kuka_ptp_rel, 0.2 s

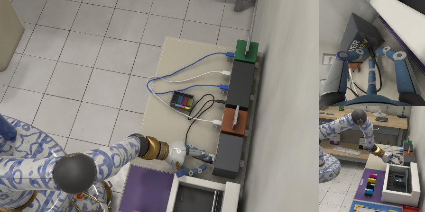R joints -10 53 36 114 -151 54 -40, 585 342 43, 82 31 -48, -44 -19 -88, 26, tips 0 -21 147, 18 11 146, -18 11 147. Torso joints 507. Base. Camera 649 -55 1303, -21 37 -90, 91 41 -4

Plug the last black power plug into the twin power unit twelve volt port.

PTP_REL {A1 -3.25, A2 3.31, A3 -0.88, A4 -1.04, A5 0.28, A6 9.82, A7 2.86}
GRIP(26.1)
